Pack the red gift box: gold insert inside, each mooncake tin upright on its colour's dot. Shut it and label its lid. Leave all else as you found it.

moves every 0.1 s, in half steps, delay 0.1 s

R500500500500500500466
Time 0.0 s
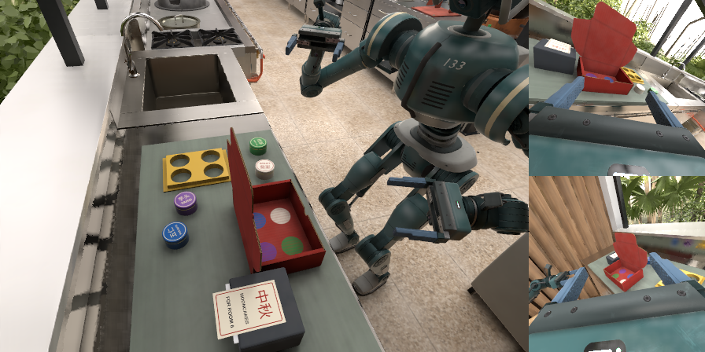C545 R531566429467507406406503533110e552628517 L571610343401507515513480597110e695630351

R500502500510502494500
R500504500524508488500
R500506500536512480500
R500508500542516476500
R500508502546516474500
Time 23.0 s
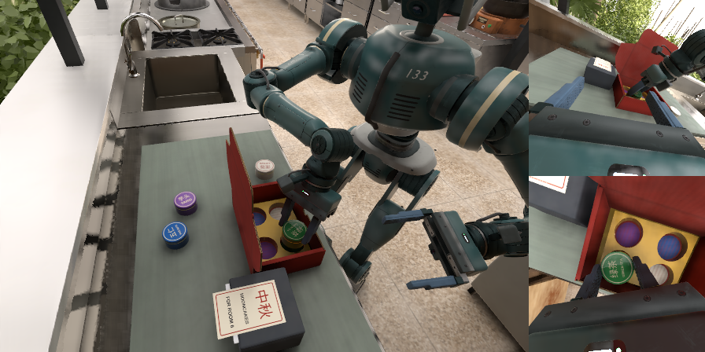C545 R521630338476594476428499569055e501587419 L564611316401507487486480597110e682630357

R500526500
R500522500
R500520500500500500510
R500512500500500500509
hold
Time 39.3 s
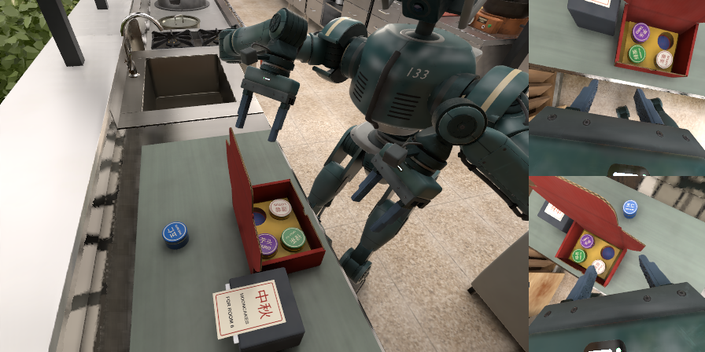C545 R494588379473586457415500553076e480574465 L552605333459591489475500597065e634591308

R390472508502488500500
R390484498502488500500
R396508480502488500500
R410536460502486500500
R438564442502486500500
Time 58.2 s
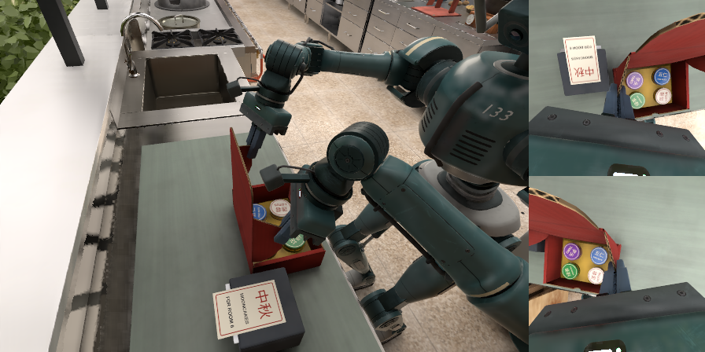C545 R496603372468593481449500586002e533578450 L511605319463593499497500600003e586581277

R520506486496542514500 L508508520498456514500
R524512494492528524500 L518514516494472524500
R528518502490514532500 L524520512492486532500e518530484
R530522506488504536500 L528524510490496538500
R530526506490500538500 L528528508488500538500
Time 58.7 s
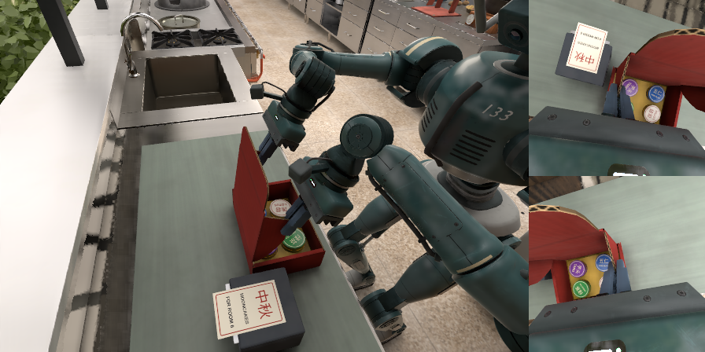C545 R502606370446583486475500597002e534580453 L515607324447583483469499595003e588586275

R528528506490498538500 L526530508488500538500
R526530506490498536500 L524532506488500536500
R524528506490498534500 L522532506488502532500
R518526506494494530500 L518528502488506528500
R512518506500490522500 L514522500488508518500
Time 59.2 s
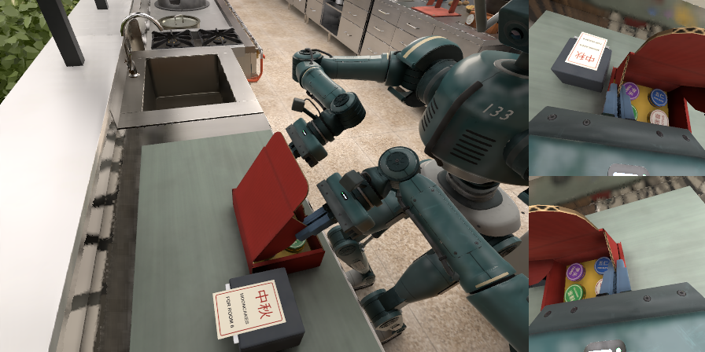C545 R508613372421557478474501596002e536588458 L521615326421557476471499596003e596594270

R506508506504488510500 L508512498490510506500
R502502504506492502500 L502504498492508498518
R502500500504496498500 L500502498
hold
R502500498500498498500
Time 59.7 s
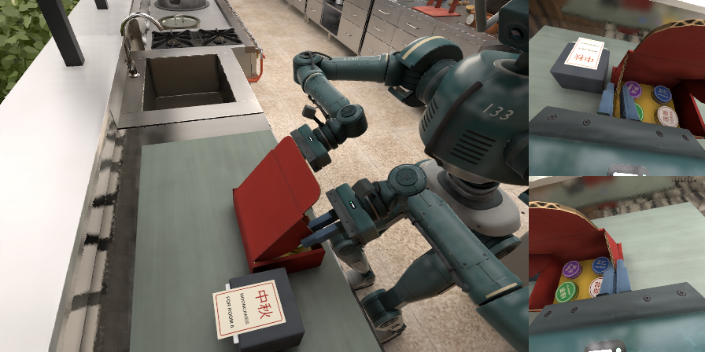C545 R509615373418551474468496595002e536589461 L522617325417551478477504597020e598595269

hold
hold
L510492502502500492500
L528482506506500480500
L542464510508506468500
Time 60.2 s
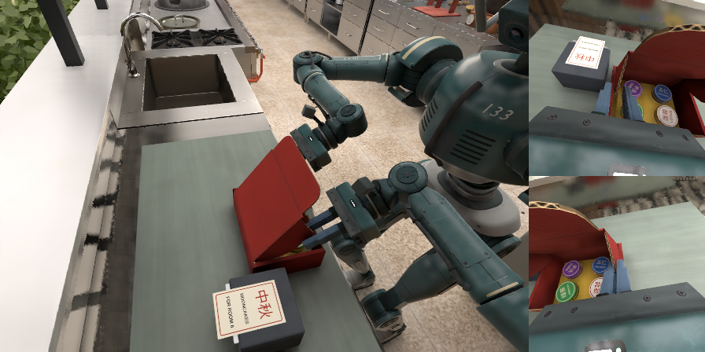C545 R509615373418551474468496595002e536589461 L525615326421557479477504597021e597593269

L550448512506516462500
L548434508502532464500
L538426500496550470500
L522420498496560476540
L508422502496564480540
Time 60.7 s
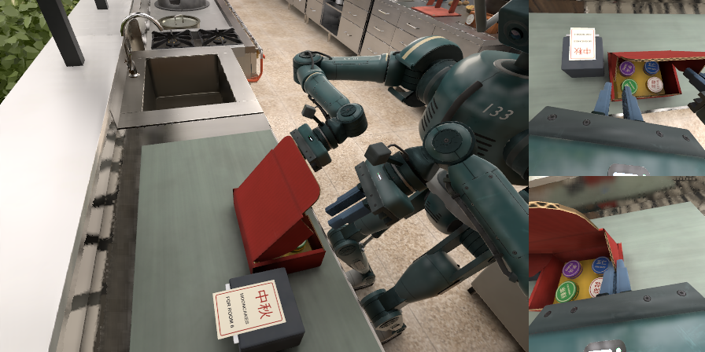C545 R509615373418551474468496595002e536589461 L535598327437578502511507599021e602581263

L484428512494564480540
L456436522494564480532
R500502500 L436442530494564480500
L428442530494564480500
L428450534494562480500
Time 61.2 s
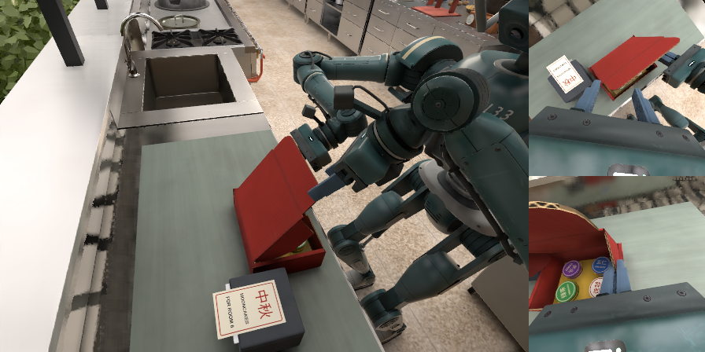C545 R509615373418551474468496594002e536588461 L524580333462588528565503576062e590572273

L430468538494560482500
L436498542494556484500
L442530548494552486500
L452548548496542488500
L464546538496530490500
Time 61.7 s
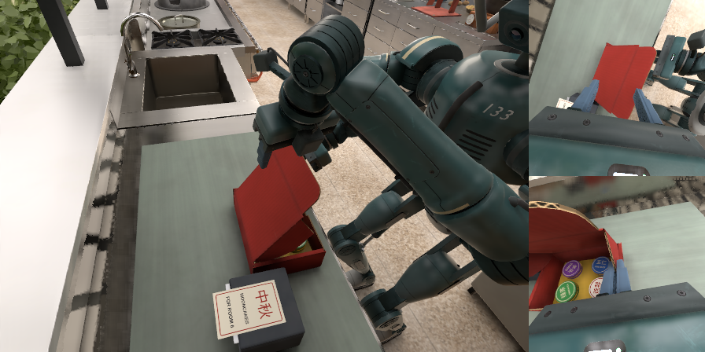C545 R509615373418551474467496594002e536588461 L508581345493593536593493537062e573565297

L476532522496518494500
L488514510498508498500
hold
hold
hold
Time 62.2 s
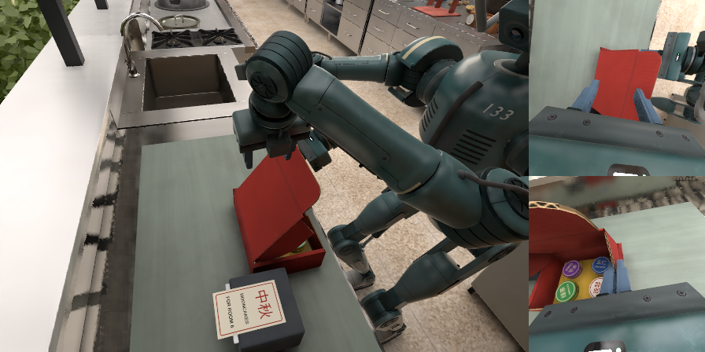C545 R509615373418551474467496594002e536588461 L505585348498594535595491529062e570565304

L500502500
hold
hold
hold
L512508502500502500500
L526516506
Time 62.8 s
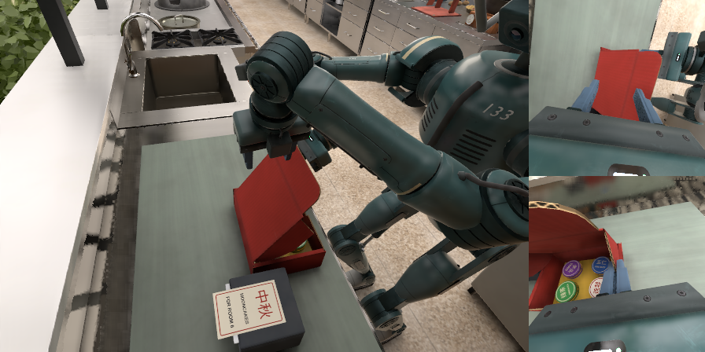C545 R509615373418551474467496594002e536589461 L506586348498594535596491528062e570565303

L530518506500502500500
L528518508500504500500
L524520508502502494500
L522524506504500490500
L522530506504500488500
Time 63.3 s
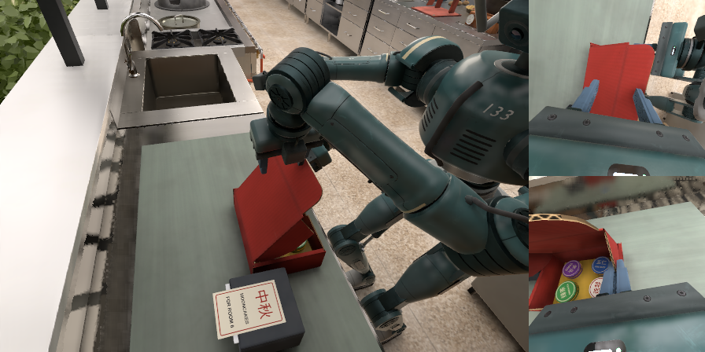C545 R509615373418551474467496594002e536589461 L513591350502593536596488527062e572571297

L520534506502502488500
L514536504502502486500
L510538502504500484500
L506542502506500476500
Re500496502 L502544500506500472496e490504522
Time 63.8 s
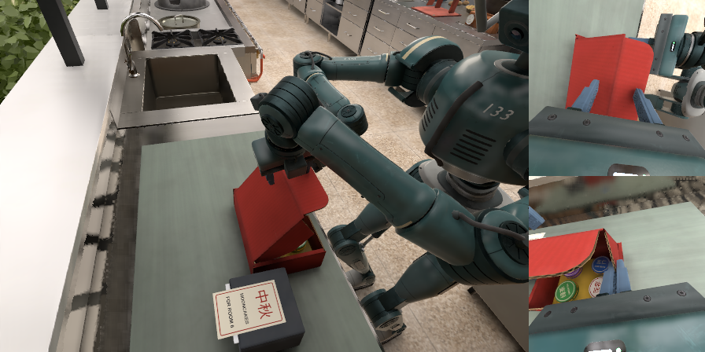C545 R509615373418551474467496594002e536589461 L516599351515590540593473526062e571576298

L498536500500500492500e502496498
L496522498494500518500e512502472
L496518498494500520500
R498498500500500498516
hold
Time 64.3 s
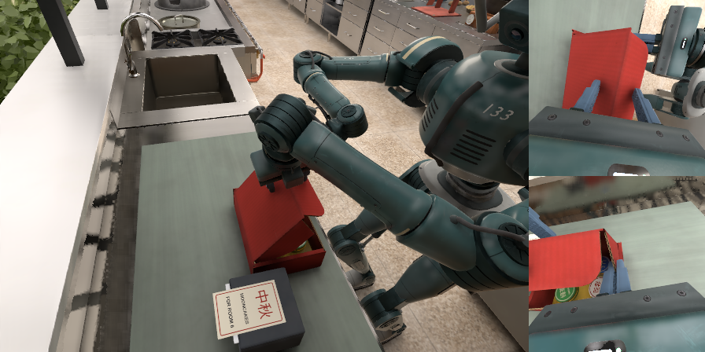C545 R509615373418551474468496595009e536588461 L516603351513591539593476526059e573576295

hold
hold
R504502500500500498500
R522506506504500486500
R542512514508500474500 L498508500498500502496
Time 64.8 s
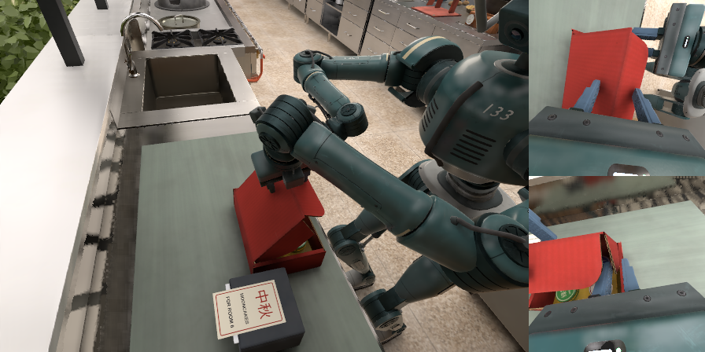C545 R511615374420555475467496594018e536588461 L516603351513591539593476526059e573576295

R544512534508500468500 L500514500496500514500
R532510552508498470506 L504522500492500528500
R502502566504490482500 L506524500490500534496
R476494568500480496500 L506524500490500534500
R464488562496472502500 L508528502490500536496
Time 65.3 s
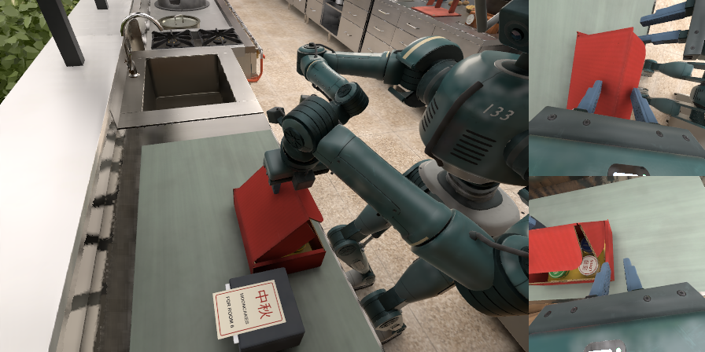C545 R515616387434570473460498592024e542586477 L518607351493594534596498527052e577578287

R466486550494468504500 L510532502490500538500
R470486538494468504500 L508534502488500538496
R474488530496474502500 L508534500488500538500
R484492516498484502500 L510536502490500534496
R494496506 L508534502494500528500
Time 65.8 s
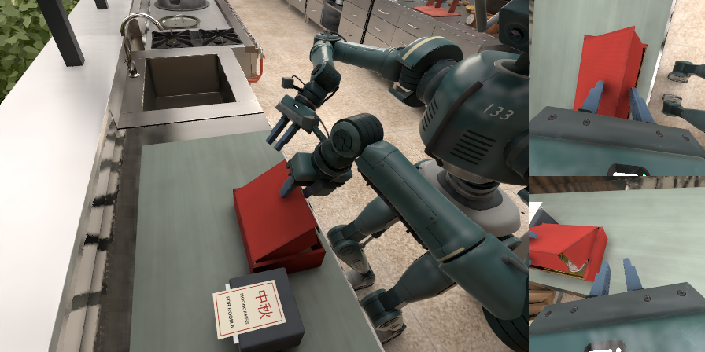C545 R508613397441567455439500580024e556584495 L521614352462589525591531525043e584582279

L506524500496500516497
hold
hold
hold
hold
L500514500498500508500
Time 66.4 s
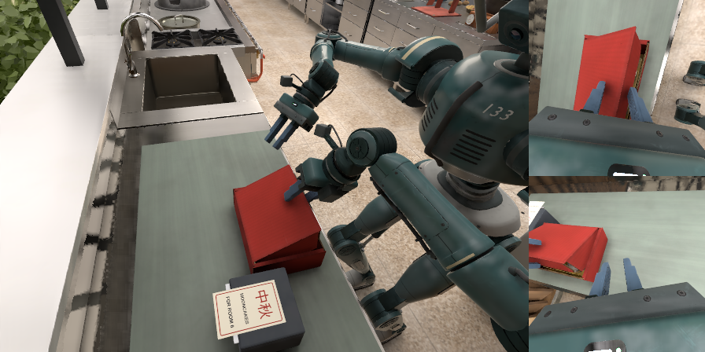C545 R508613397441567455439500579024e556584495 L522617352456587524589539525041e586584277

L502522500496500516500
L504528500494498518500
L504526500494498516515
L508522500498500506500
L512516502500500496526
